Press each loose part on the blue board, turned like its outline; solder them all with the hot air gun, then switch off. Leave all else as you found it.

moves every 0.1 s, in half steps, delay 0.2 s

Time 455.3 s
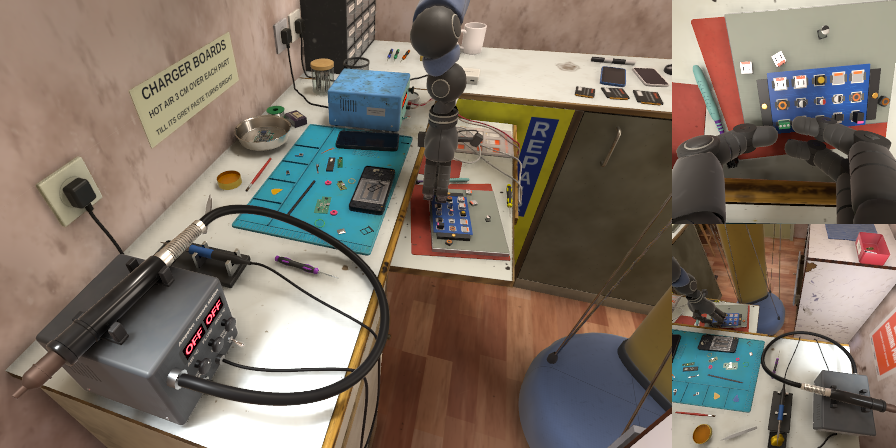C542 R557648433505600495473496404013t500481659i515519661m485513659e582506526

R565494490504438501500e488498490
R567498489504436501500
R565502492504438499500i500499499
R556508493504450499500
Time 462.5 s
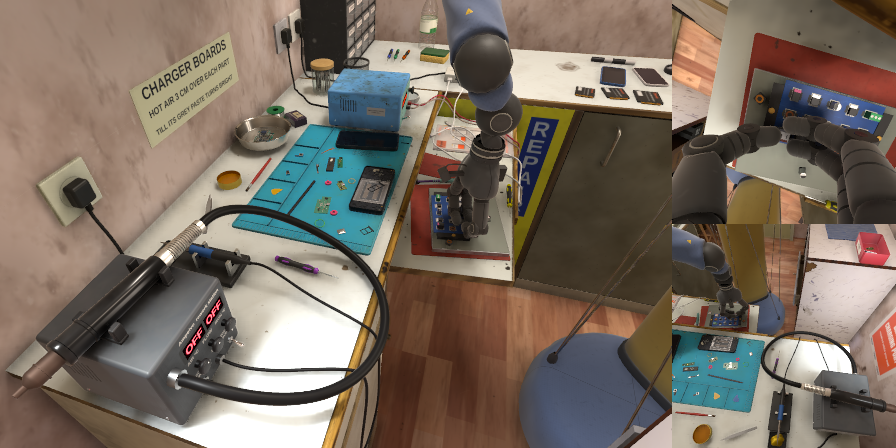C542 R567650405495600499494500600004t500485659i515508658m485514660e559508499

R504504499
R504502499
hold
hold
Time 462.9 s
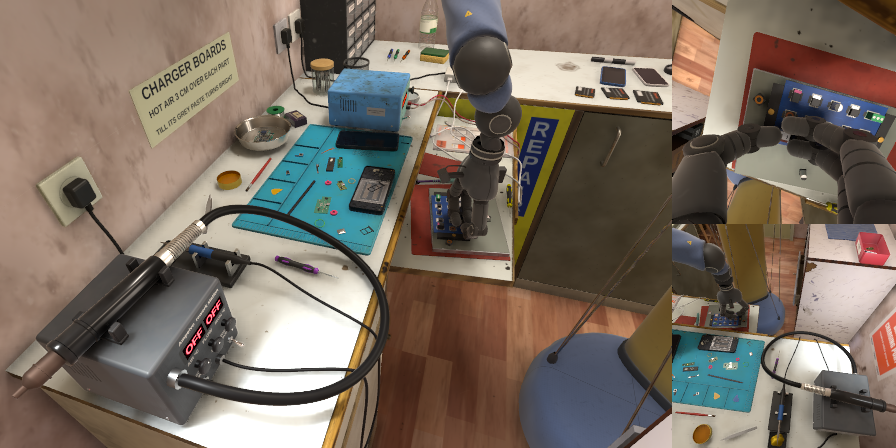C542 R567651405495600499494500600003t500485659i515507658m485515660e559508499

R504500499t500502499m500496499
R504498499t500500501m500499500
R504496499t500498500i500502500m500502500
R504492499t500497500i500503500m500503500
R502482498t500496499i500505500m500504500
R499476496500498500500i500507501m500501500
R495478493503484493500t500499500i500507502
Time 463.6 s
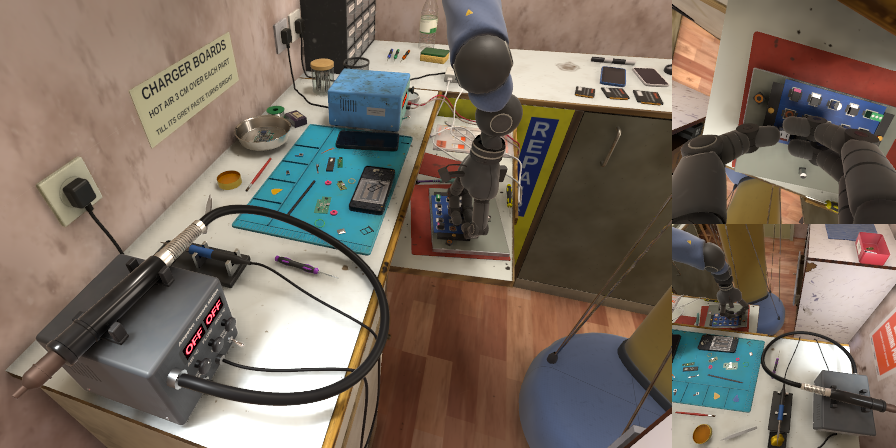C542 R567650405495600499494500600007t500483659i515509658m485517660e559508499

R488482486510468484500
R480488477515456477500
R476494474518448475500e444482406
R477498471523446476500
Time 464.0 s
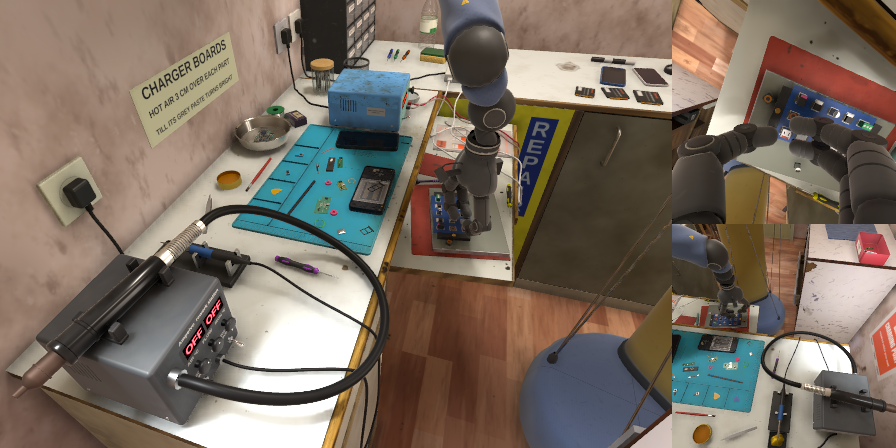C542 R565646403502600503477498597013t500481659i515516660m485517660e556505496

R479500473523450480500
R484504478520458487500
R489510483517468491500
R497516492509482494500
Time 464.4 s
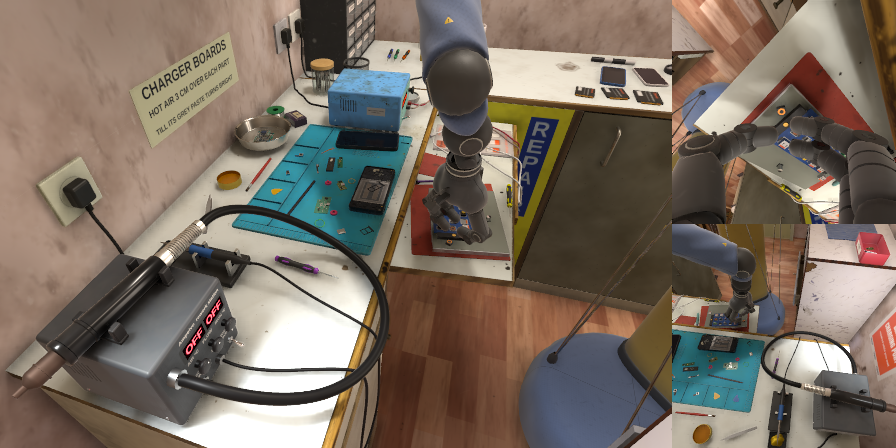C542 R561646399513597519445492583013t500482659i515516660m485517660e544503473

R500516498
R502510500
R502504498
hold
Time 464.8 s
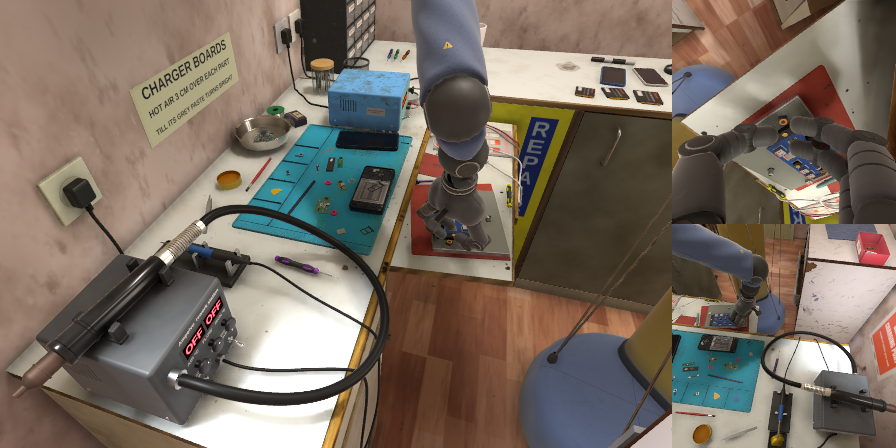C542 R559650397514595528432489573013t500482659i515516660m485517660e541505461

hold
hold
hold
hold
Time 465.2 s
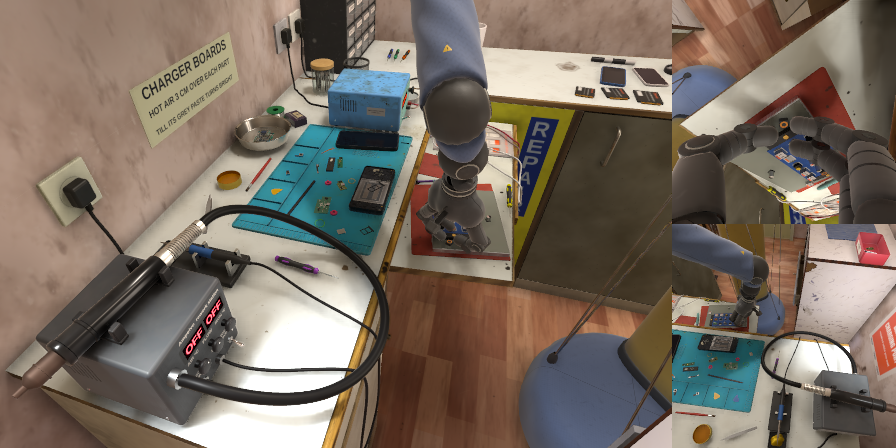C542 R559651397514595528433489573013t500482659i515516660m485517660e540506460

hold
R504498499500504500500
R504500499500506500500
R504500499500508500500
R504500499500508502500
R504504499500506502500
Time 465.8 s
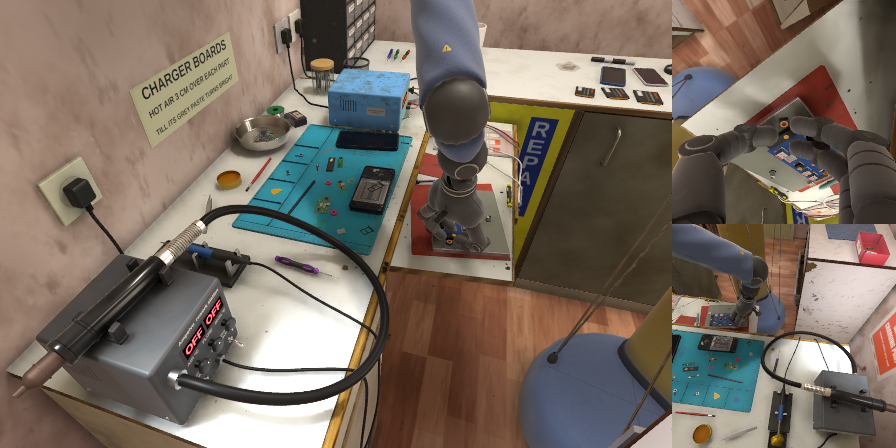C542 R559651397515595527434489574013t500482659i515516660m485517660e541506461

R502508500500504500500
hold
hold
hold
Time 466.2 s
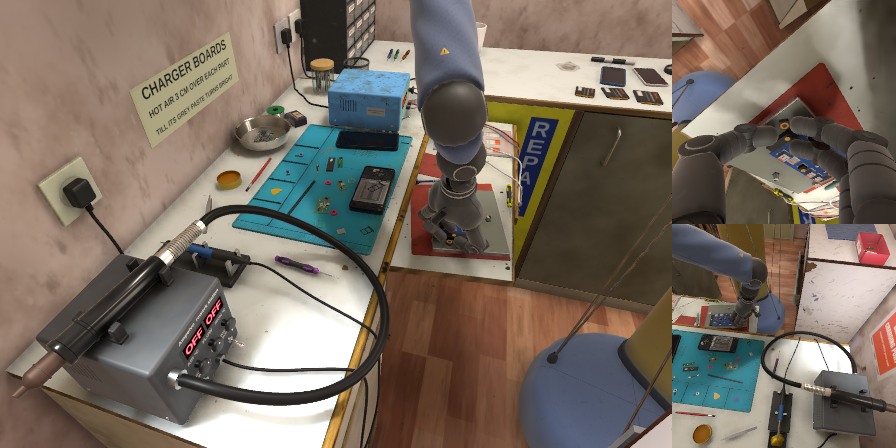C542 R559652397516595527438489578013t500482659i515516660m485517660e541507462

Rt500506500i500495501m500495500
hold
Rt500506500i500495500m500495500
Rt500500499i500499499m500495499
Rm500495500
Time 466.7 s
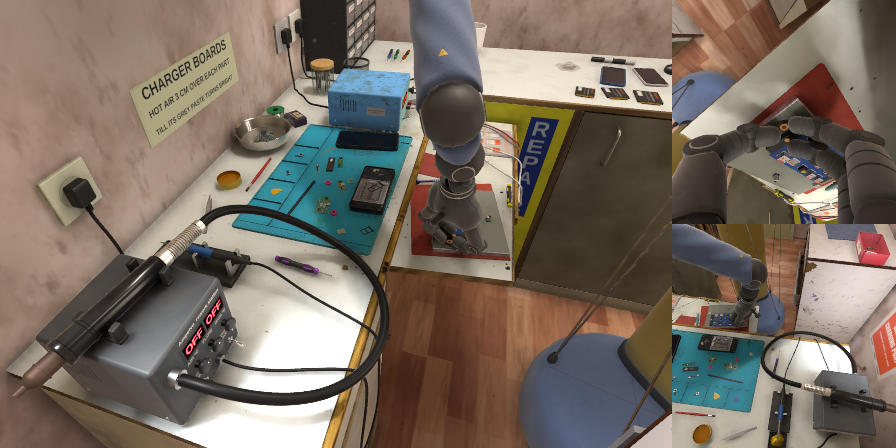C542 R559653397516595526438489578008t500484659i515514660m485515660e541507462

Rt500500499i500498499m500498500
Rt500503499i500497499
Rt500504498m500500499
Ri500496498
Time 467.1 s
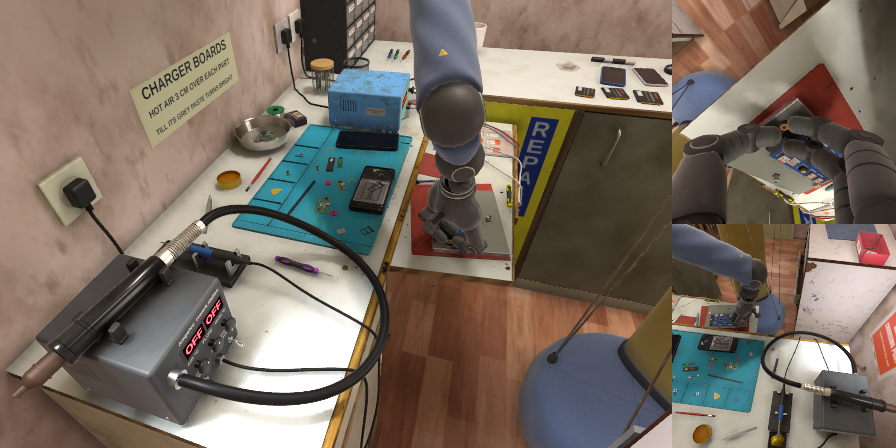C542 R559653397516595526438489578003t500485659i515513661m485509660e541507462

Rt500504498
hold
hold
R504486499
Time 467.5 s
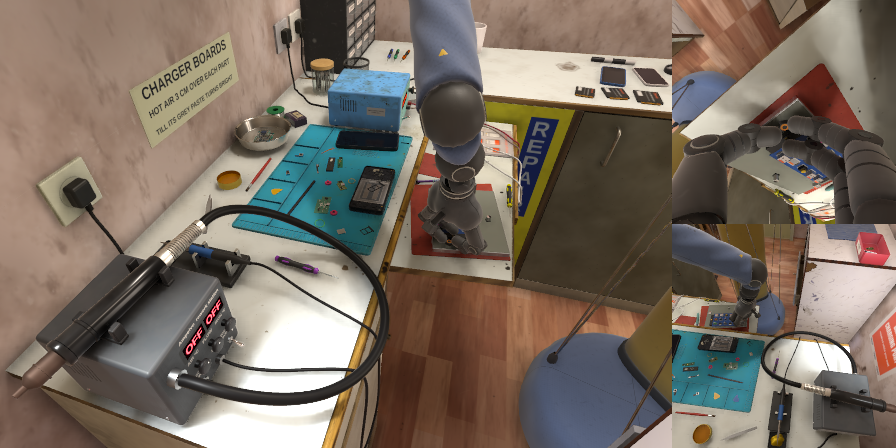C542 R559652397516595526438489578003t500486659i515513661m485509659e541507462

R504474499500502500500
R502466500500506500500
R505468503502514500500
R506478509502532500500
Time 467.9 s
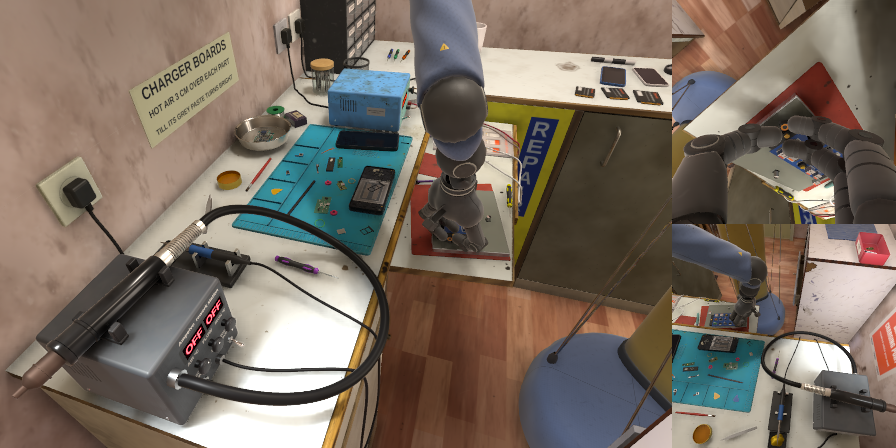C542 R559650397516595526439489578003t500486659i515514661m485509659e541506463

R506488515500548500500e516496548
R509494519498560500500
R509496521500566500500
R512498522500570500500
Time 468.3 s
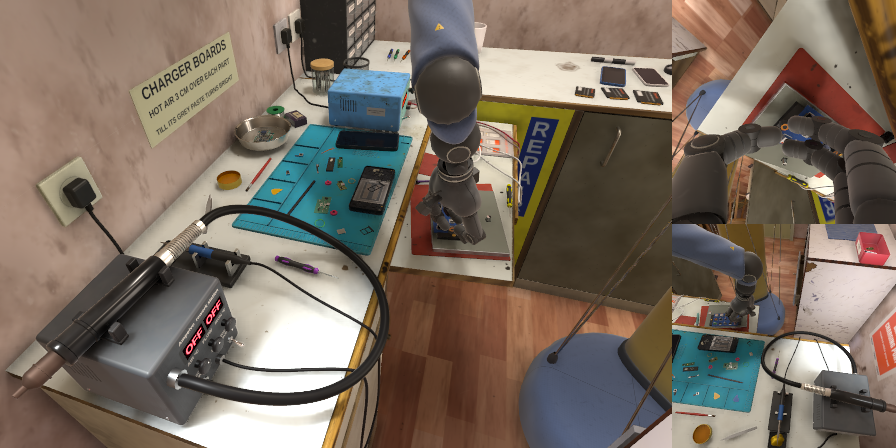C542 R560645399522595523458488590003t500486659i515514661m485509659e543504470

R512500522500568500500
R509502521498560500500
R508504515498548500500
R507510507500530500500
